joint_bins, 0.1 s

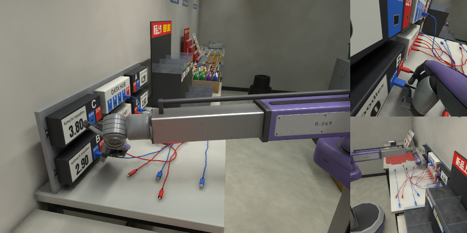R joints 9 86 276 -41 -77 123, 845 -255 888, 42 -15 -89, -43 -90 -5, 0, tips 18 35 103, 19 60 103, 7 34 80, -8 30 73, -18 31 65. Torso joints 618. Base. Camera 757 489 1354, -19 -90 -39, -98 20 2

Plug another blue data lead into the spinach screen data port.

128 128 128 128 128 128 17 129 129 128 128 127 128 127 129 130 128 128 128 128 128 128 128 128 128 128
